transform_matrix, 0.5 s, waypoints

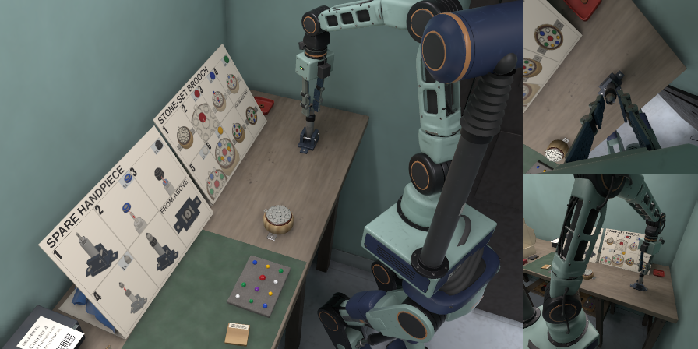R 484 -22 993, 0 0 -100, -7 -100 0, 30. Camera -383 925 1914, 55 -47 -69, -66 -76 0
matrix: 0.997 -0.075 0.002 0.484 -0.075 -0.997 0.002 -0.022 0.001 -0.002 -1.000 0.993; gripper: 0.030

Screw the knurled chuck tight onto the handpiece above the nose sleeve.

matrix: 0.997 -0.074 0.002 0.485 -0.074 -0.997 0.002 -0.022 0.002 -0.002 -1.000 0.993; gripper: 0.000
